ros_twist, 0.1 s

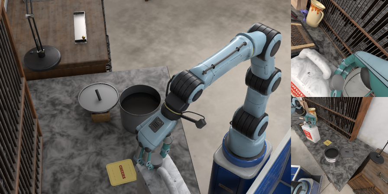R 321 599 262, 1 -1 -100, 32 95 -1, 37, tips 17 28 148, 30 82 149, 7 83 149, -12 50 67, -26 49 61. Camera -149 1245 1378, 42 -54 -72, -80 -60 -2

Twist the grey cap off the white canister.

twist: {linear: {x: 0.001, y: -0.004, z: 0.009}, angular: {x: 0.01, y: -0.01, z: 1.17}}
gripper: {position: 0.022}
thumb: {thumb_x: 0.000, thumb_y: 0.000, thumb_z: 0.000}
index: {index_x: 0.000, index_y: 0.000, index_z: 0.000}
middle: {middle_x: 0.000, middle_y: 0.000, middle_z: 0.000}
ring: {ring_x: 0.000, ring_y: 0.000, ring_z: 0.000}
little: {little_x: 0.000, little_y: 0.000, little_z: 0.000}
